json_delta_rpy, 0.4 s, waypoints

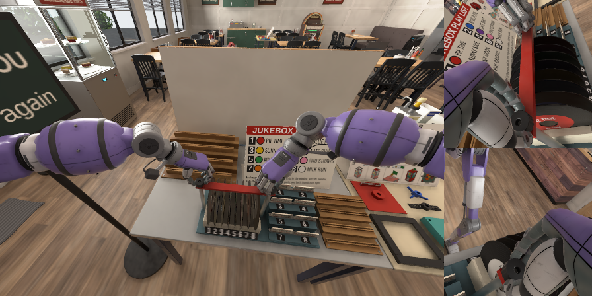R 427 -125 216, 0 -1 -100, -60 80 -1, 26, tips 15 26 124, 21 67 126, 4 67 125, -13 62 122. L 427 116 216, 0 1 -100, -38 92 1, 26, tips 15 -27 124, 21 -68 125, 4 -67 125, -12 -63 122. Base. Head 6 42. Camera 143 9 638, 73 8 -67, 11 -99 0

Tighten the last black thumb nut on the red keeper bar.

{"right": {"position": {"x": -0.1, "y": -1.0, "z": -0.1}, "rotation": {"roll": 0.5, "pitch": -0.3, "yaw": -39.7}, "grip": 0.11, "thumb": {"thumb_x": 0.7, "thumb_y": 11.6, "thumb_z": -3.1}, "index": {"index_x": -0.3, "index_y": -6.6, "index_z": -2.2}, "middle": {"middle_x": 0.2, "middle_y": -3.0, "middle_z": -1.0}, "ring": {"ring_x": 0.0, "ring_y": -0.1, "ring_z": 0.0}}, "left": {"position": {"x": 0.6, "y": -0.8, "z": 0.0}, "rotation": {"roll": -0.1, "pitch": 0.1, "yaw": -40.6}, "grip": 0.11, "thumb": {"thumb_x": 1.0, "thumb_y": -12.7, "thumb_z": -3.1}, "index": {"index_x": 0.5, "index_y": 7.3, "index_z": -1.6}, "middle": {"middle_x": 0.3, "middle_y": 2.6, "middle_z": -0.8}, "ring": {"ring_x": 0.0, "ring_y": -0.7, "ring_z": 0.0}}, "base": {"forward": 0.1, "left": -0.1, "turn_left": 0.0}, "head": {"pan": -0.1, "tilt": -0.1}}
